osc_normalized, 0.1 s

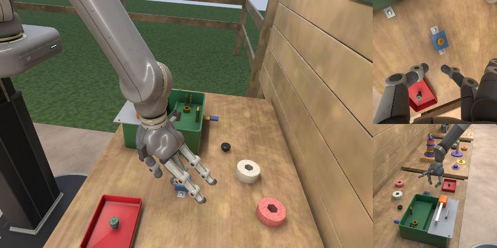R 615 -214 91, 15 3 -99, 90 -41 12, 29, tips 0 -28 176, 30 123 158, 0 25 178, -30 125 157. Base. Camera 693 -637 565, -6 82 -58, 99 12 6

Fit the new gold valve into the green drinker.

[0.062, 0.068, 0.011, -0.029, 0.027, 0.153, 0.61, 0.000, 0.000, 0.000, 0.000, 0.000, 0.000, 0.000, 0.000, 0.000, 0.000, 0.000, 0.000, 0.000, 0.000, 0.000]
